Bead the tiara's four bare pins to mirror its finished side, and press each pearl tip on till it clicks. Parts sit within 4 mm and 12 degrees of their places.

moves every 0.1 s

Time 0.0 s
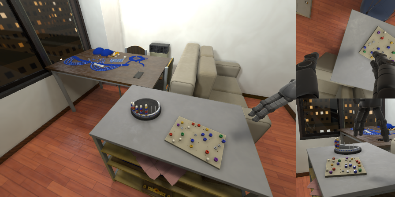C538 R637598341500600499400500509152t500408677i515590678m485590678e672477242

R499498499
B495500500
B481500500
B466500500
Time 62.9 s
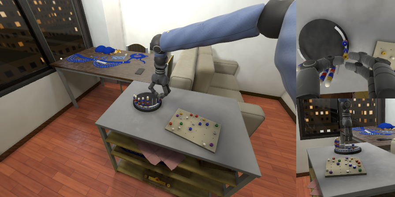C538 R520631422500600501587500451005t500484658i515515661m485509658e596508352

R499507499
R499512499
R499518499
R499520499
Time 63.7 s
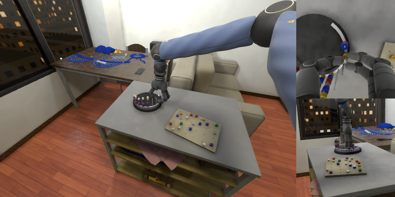C538 R519642422500600500587500451005t500484658i515515661m485509658e595515354

hold
hold
R499499499t500502499i500496498
Rt500501500i500499500
Rt500498500i500502500m500502500
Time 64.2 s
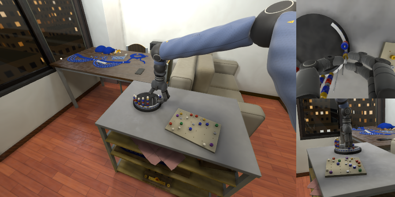C538 R519642421500600500587500451005t500484658i515515661m485509658e595515354

R499497499t500497500i500503500m500503500
R499491499t500495500i500505500m500505500
R499482499m500508501
R500470497m500508501
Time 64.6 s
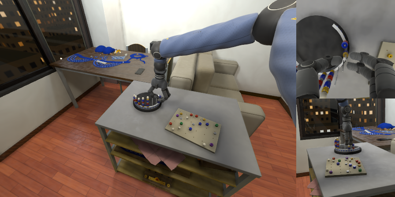C538 R519638421500600501587500451015t500480658i515519661m485515659e596513354

R501462493500499500500m500506501e502477491
R507470478500495500500i500500499m500503501
R513484462500489499500
R517499453499483499500m500501501
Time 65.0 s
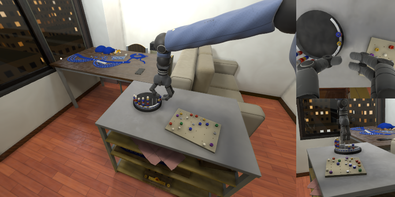C538 R524628411501600501592500461018t500479658i515520660m485519660e603504348

R517505452499479500500
R517510451499476500500
R517511452499475500500e527496486
R516513453499476499500
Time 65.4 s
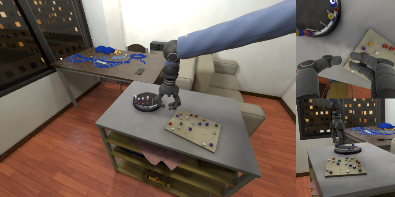C538 R531632390500600501600500495018t500479658i515520660m485519660e615501341

R515517455499479499500
R513525462499484500500
R509530471499489500500
R505528483499494500500
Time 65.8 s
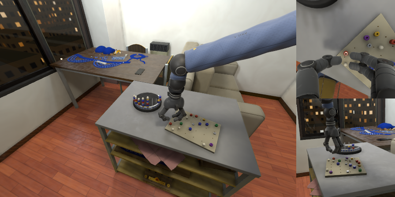C538 R536644376500600501599500517018t500479658i515520660m485519660e623504339

R502521492e501514505
R500511497
R499503499
hold
hold
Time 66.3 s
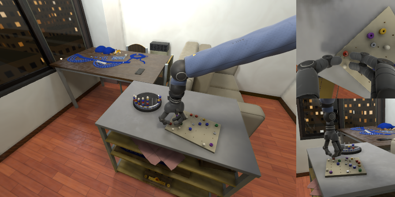C538 R536648375500600500599500517018t500479658i515520660m485519660e623507340

hold
R498502500
R498506500
R498509500
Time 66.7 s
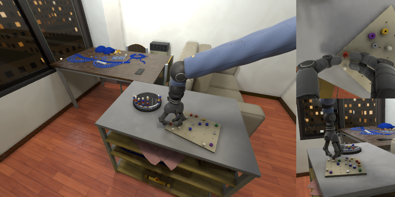C538 R536650375500600500599500517018t500479658i515520660m485519660e623509341

R499509500
R499506499
hold
hold
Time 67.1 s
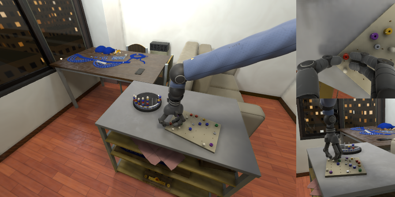C538 R536653375500600500599500517018t500479658i515520660m485519660e622511342

R499499499
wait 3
Rt500505500i500495500m500495500
hold
Rm500495500
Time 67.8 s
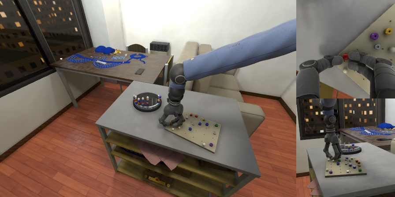C538 R536653375500600500599500517010t500483658i515516660m485516660e622511342

Rt500503500i500496500m500496500
Rt500499500i500499500m500500499
Rt500501499i500498499m500499499
Rt500501498
Rt500503499i500497499m500498500
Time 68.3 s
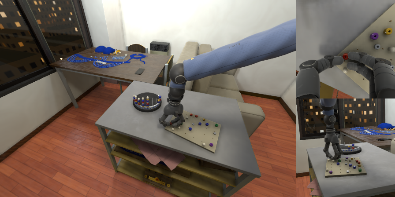C538 R536653375500600500599500517009t500483658i515515660m485514659e622511342

hold
Rt500503499i500497499
Ri500496498m500498499
R499496499t500504498i500495498m500498499
R499491499m500498499
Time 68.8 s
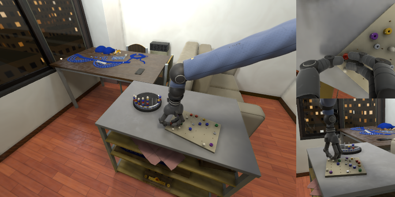C538 R536652375500600500599500517007t500484658i515515660m485511659e623510342

R498482502500501500500i500494498
R497471506500503500500t500504498m500498500
R493464516500506500500i500494497e494481495
R488462528500511500500t500505498e486481499
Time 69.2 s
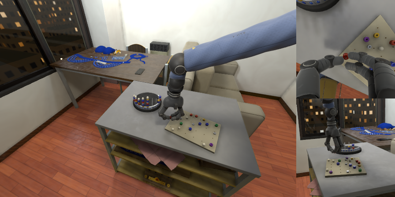C538 R534640380500600501599500511006t500484659i515515661m485509659e622504340

R484467538500515499500
R482474544500518499500
R481480547500519500500
R481482549501519500500t500504498
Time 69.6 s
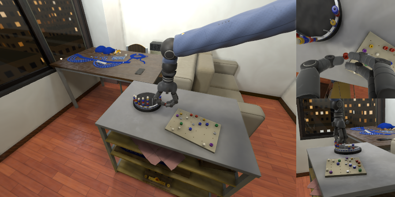C538 R527630400500600499599500484005t500484659i515516661m485509659e612501343

R480484548501517500500
R481485546501514500500e466502514
R484490539501510500500t500503498i500494497m500501500
R488497528
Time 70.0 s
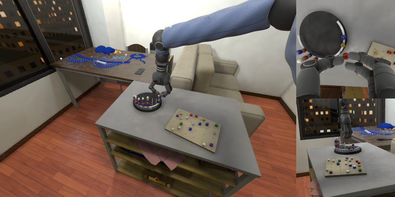C538 R520625418500600499594500466005t500484659i515515661m485509659e598502349

R493502515501502500500
R497502506
hold
hold
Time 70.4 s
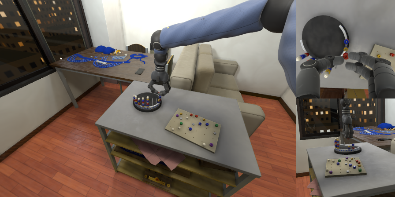C538 R519626421500600500594500465006t500484659i515515661m485510659e595503350

Rt500504498
R499499499
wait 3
R500504500
R500509501
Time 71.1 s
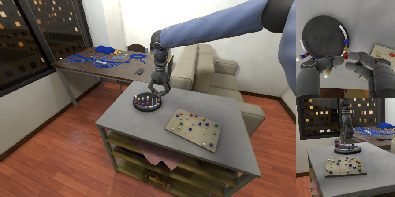C538 R520627421500600500594500465006t500484659i515515661m485510659e595504350

R500511500
R499510499
R499508499
R499506499
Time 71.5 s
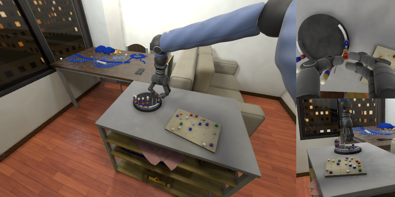C538 R520632421500600500594500465006t500484659i515515661m485510659e595507352

R499508500
R499512500
R499514499
R499512499
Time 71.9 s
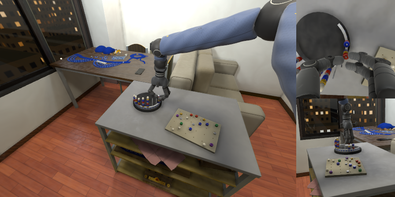C538 R520637421500600500594500465006t500484659i515515661m485510659e595510353

R500508499
hold
hold
hold
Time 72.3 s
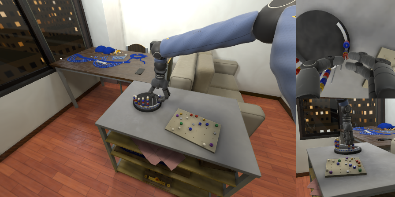C538 R520639421500600500594500465006t500484659i515515661m485510659e595511353

R499499499t500503499i500495498
Rt500501499i500498499
Rt500499500i500501500m500501500
R499497499t500498500i500503500m500503500
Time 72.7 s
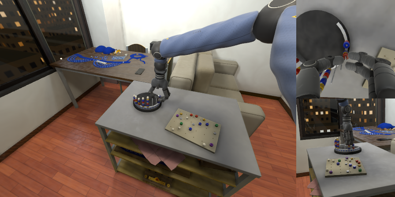C538 R520639421500600500594500465006t500484659i515515661m485510659e595511353

R499489499t500496500i500504500m500504500
R500480498t500496500m500507501
R508471491
R518468483500500499500
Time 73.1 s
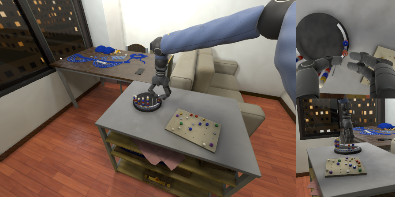C538 R521632420500600500594500465015t500480659i515519661m485516659e598507351

R530477474500501499500i500500499e532483481
R539492466500502500500m500501500e543491479
R543501463499503500500
R544504463499503500500
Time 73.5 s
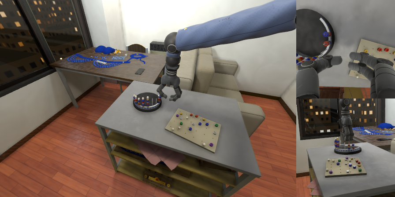C538 R537627407500600501593500463016t500479659i515519660m485518660e615501342

R542505463499503500500
R543506463500503500500
R543505463499503499500e544503472
R544505462499503499500e542503470
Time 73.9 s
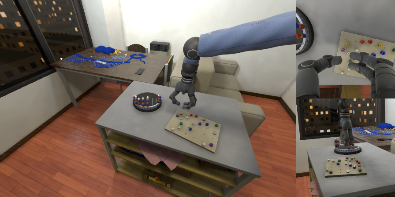C538 R555630392500600501591500459016t500479659i515519660m485518660e635503330

R543504463499503500500e542505468
R544505463499503500500
R544505463499503499500
R542505463500503499500
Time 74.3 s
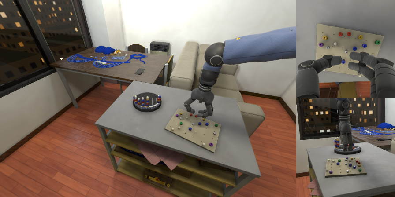C538 R574632377500600501589500455016t500479659i515519660m485518660e653505316

R543507463499503499500e539511461
R542509464499502500500e536512460
R537518468499502500500
R530527473
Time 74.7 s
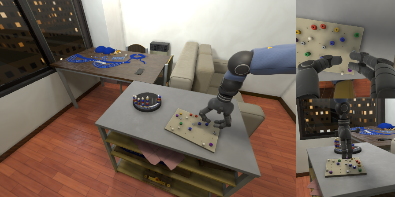C538 R591637362500600501588501452016t500479659i515519660m485518660e669511299

R518529483
R507523493
R501513498
R499504499
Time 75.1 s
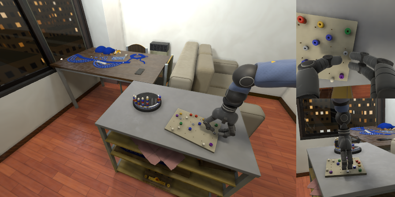C538 R596648357500600500587500451016t500479659i515519660m485518660e673518296

R499499499
hold
hold
hold
hold
